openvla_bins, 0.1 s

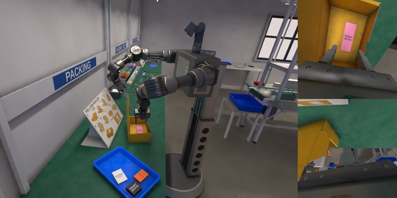R -187 -15 1383, 49 82 28, -8 -28 96, 0. L -58 174 1200, -12 78 62, 98 0 19, 60. Base. Camera 774, 8 -90 -42

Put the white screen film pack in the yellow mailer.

128 128 128 128 128 128 0 132 139 107 128 128 128 157 128 128 128
